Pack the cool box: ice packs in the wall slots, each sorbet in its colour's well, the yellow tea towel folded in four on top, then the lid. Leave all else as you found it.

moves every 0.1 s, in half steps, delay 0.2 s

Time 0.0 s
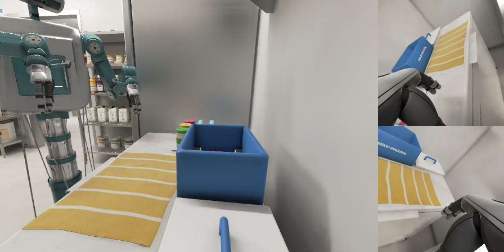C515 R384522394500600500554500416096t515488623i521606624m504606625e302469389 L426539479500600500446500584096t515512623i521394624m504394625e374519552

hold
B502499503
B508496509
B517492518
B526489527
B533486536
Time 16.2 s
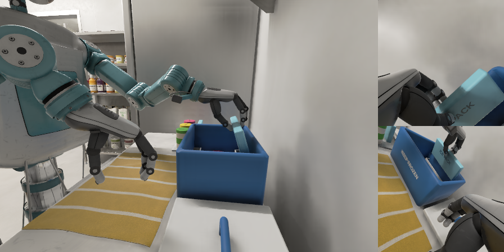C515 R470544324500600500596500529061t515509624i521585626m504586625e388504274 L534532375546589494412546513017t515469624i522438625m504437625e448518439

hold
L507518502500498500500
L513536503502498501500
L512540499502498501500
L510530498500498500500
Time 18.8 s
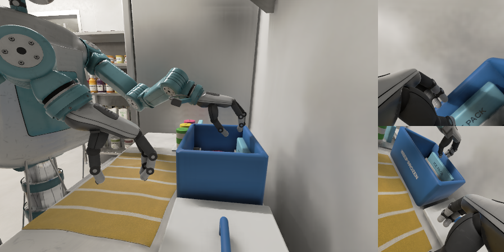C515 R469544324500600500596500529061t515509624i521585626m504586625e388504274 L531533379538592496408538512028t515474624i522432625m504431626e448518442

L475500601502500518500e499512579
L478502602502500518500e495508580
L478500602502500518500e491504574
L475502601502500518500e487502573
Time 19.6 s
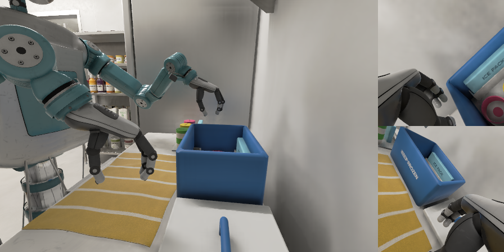C515 R469544324500600500596500529061t515509624i521585626m504586625e388504274 L519530420515599499402515513029t515475624i521432625m504431626e444521473

L477504600502498518500
L479512598502500518500
L487532590502500518500
L494550578502500516500
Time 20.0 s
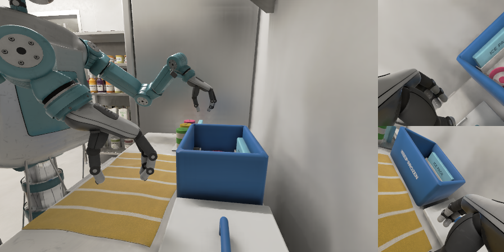C515 R469544324500600500596500529061t515509624i521585626m504586625e388504274 L514530442502600500401502513029t515475624i521432625m504431626e440519487

L499552554501500514500
L501542531502500510500
L501524514
hold
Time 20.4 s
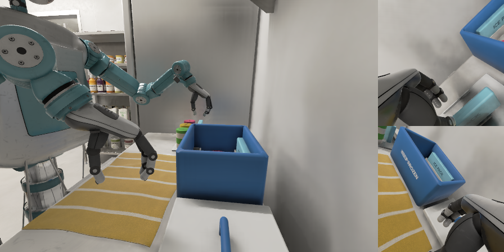C515 R469544324500600500596500529061t515509624i521585626m504586625e388504274 L512540456491600501401491513029t515475624i521432625m504431626e435519493

L500500500500500500500
hold
L502504500
L502522500
L500542498
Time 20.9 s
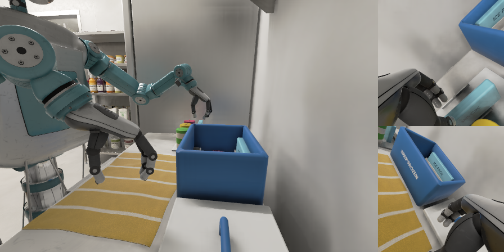C515 R469544324500600500596500529061t515509624i521585626m504586625e388504274 L512542457490600502401490513029t515475624i521432625m504431626e435519493

L500548498498500500500
L500544498
L500526500
hold
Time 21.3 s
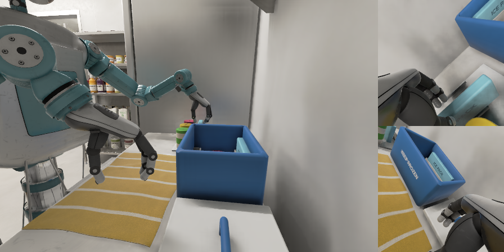C515 R469544324500600500596500529061t515509624i521585626m504586625e388504274 L513550457490599501401490513029t515475624i521432625m504431626e432522492

hold
hold
Lt500495500i500504500m500506500
hold
Li500504500m500506499
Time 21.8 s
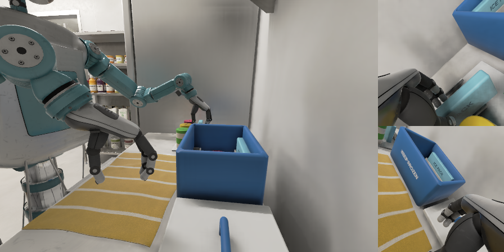C515 R469544324500600500596500529061t515509624i521585626m504586625e388504274 L512552457490599501401490513027t515474624i521432625m504432626e432523492

Lt500499500i500504500m500506499
Lt500501500i500504500m500501499
Li500505500
Lt501495499i500502499m500502499
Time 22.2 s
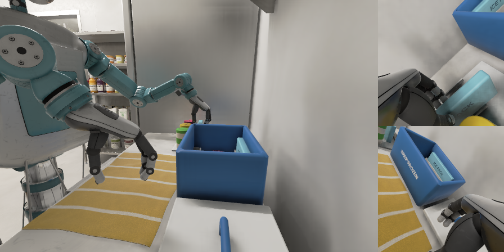C515 R469544324500600500596500529061t515509624i521585626m504586625e388504274 L513552457490599501401490513020t515472625i521437625m504437626e432523492

Lt501484495i499507497m500506498
Lt502475492i499513495m501508497
Lt503474491i499515495m501509497
L500486500i499515494
L502464500500500502500t502476491m500510496
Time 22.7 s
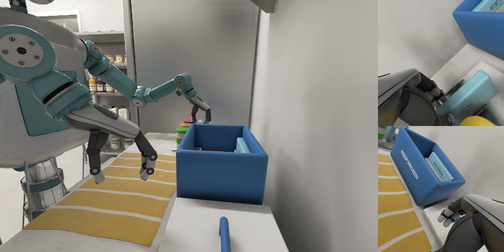C515 R469544324500600500596500529061t515509624i521585626m504586625e388504274 L513552457490599501401490513017t515470624i521438625m504438625e432523492

L502432500i499516494
L500406500501500504500
L500394500
L501390498501500504500
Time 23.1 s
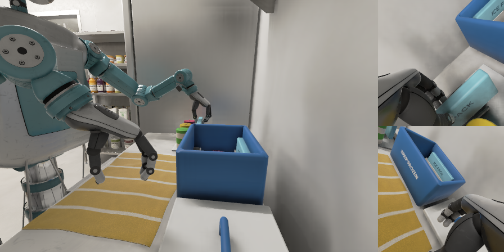C515 R470544324500600500596500529061t515509624i521585626m504586625e388504274 L513543457489599501402489513017t515469624i521438625m504438625e436518492

L502396483501500506500
L500404459500500508500
L500428434499500506500e550446467
L500458409501500506500e542446471
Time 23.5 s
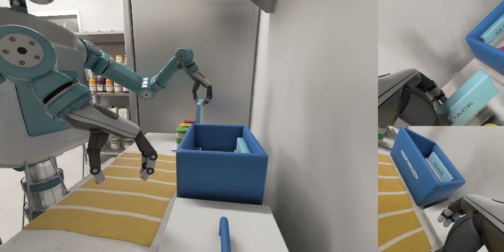C515 R470544324500600500596500529061t515509624i521585626m504586625e388504274 L513520455485599502402485513017t515469624i521438625m504438625e447508487

L500482399501500506500e537454464
L500494393499500504500e532472445
L500500391499500504500e528486429
L498500391499500504500
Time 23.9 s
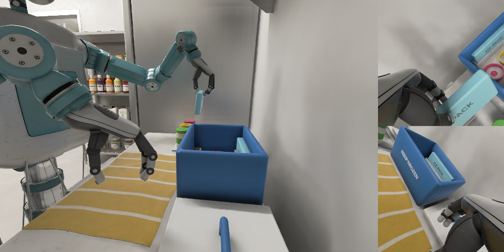C515 R470544324500600500596500529061t515509624i521585626m504586625e388504274 L513513435481598503403480513017t515469624i521438625m504438625e455499479

L499500393501500504500
L500500393501500504500
L500500391499502504500
L498498391499502504500
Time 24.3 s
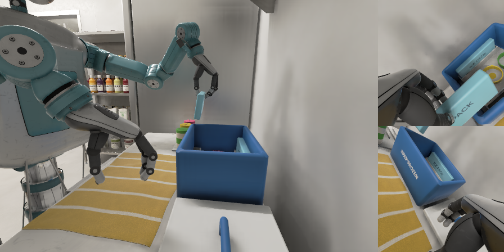C515 R470544324500600500596500529061t515509624i521585626m504586625e388504274 L512513412477597503404477513017t515469624i521438625m504438625e460496460

L498502391499500504500e506458422
L500508393501500504500e501446428
L502530415500500508500e494464434
L502564450499500515500
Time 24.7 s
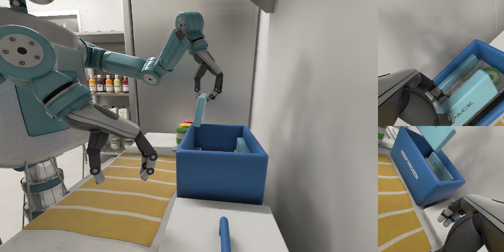C515 R470544324500600500596500529061t515509624i521585626m504586625e388504274 L512514388473596503405473513017t515469624i521438625m504438625e461487442

L503580479500500516500
L503570495501500512500
L502542500500500508500
L500518500
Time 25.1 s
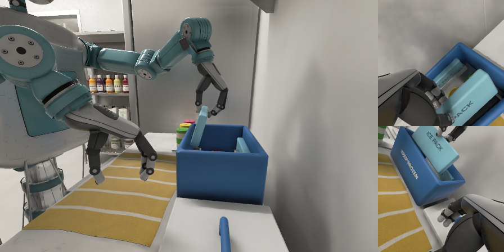C515 R470544324500600500596500529061t515509624i521585626m504586625e388505274 L512527378463593504408463513017t515469624i521438625m504438625e459488432

hold
hold
hold
hold
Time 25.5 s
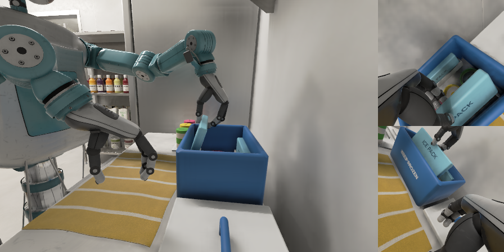C515 R470544324500600500596500529061t515509624i521585626m504586625e388504274 L512531378461592504409461513017t515469624i521438625m504438625e459488432

L492518502501502498500m501511495
L486538503501502496500t501477491
L488544503501502498500
L492536502
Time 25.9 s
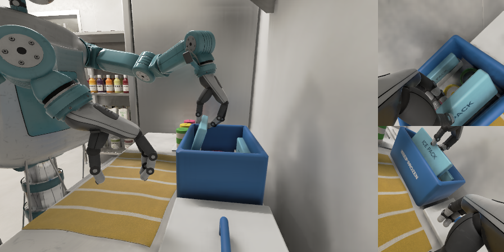C515 R469544324500600500596500529061t515509624i521585626m504586625e388504274 L511534379462593505408462513017t515469624i521438625m504438625e458493434

L496528499
L498524500500500498500
L498522500
L498520500500500500500
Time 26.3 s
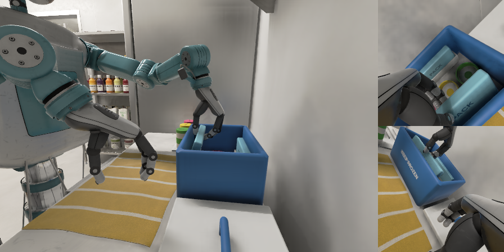C515 R469544324500600500596500529061t515509624i521585626m504586625e388504274 L510542379463593506408463514017t515469624i521438625m505438625e457497435

L500512500
hold
hold
L502500500t501482494i499511496m500508496
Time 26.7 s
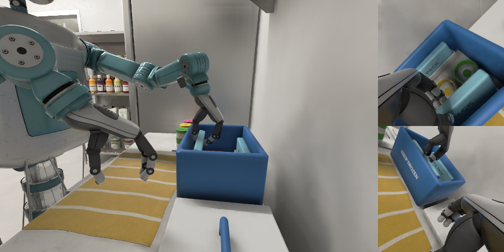C515 R469544324500600500596500529061t515509624i521585626m504586625e388504274 L510545379464593506408463514017t515470624i521438625m505438625e457498435

L504500499t500494499i500504499m500503499
L506498499t500501500i500499500m500499500
L506496501t500501500
L510488500t500501499i500498500m500498500
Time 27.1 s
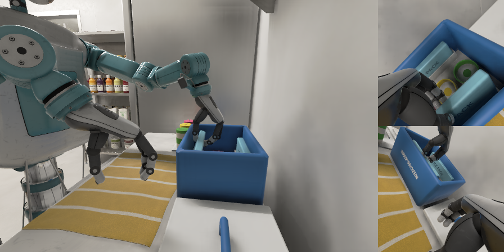C515 R469544324500600500596500529061t515509624i521585626m504586625e388504274 L510546379464593506408463514018t515471624i521438625m504438625e457498434

L512478499t500501500i500497500m500497500
L514458499499500496500t500505500i500494500m500493500
L511442503498502492500t500510500i500489500m500488500
L499438529497502486500t500515500i500485500m500485500
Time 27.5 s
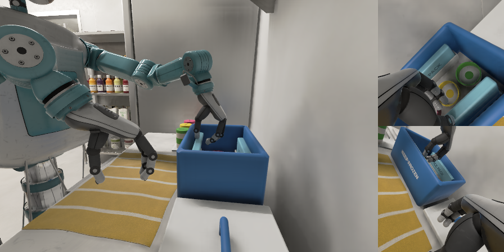C515 R469544324500600500596500529061t515509624i521585626m504586625e388504274 L512542379464593506408464514023t515473624i521435625m504435625e457494433

L484446560498502484500t500517500i500482500m500483500e513520596
L467468584498504484500t500514500i500485500m500486500e504534618
L454490598497504486500t500509500e490544628
L447500604497502486500e478542629
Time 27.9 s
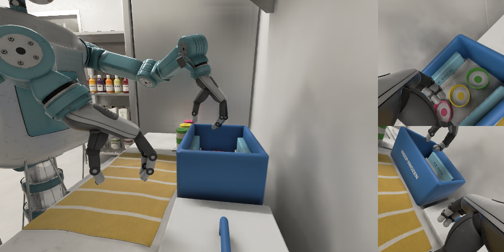C515 R469544324500600500596500529061t515509624i521585626m504586625e388504274 L511530387475597504405474516058t515489624i521417625m504417625e460497450

L446502606499502488500
L445504604499504488500
L449510603497504486500
L458528599497502486500
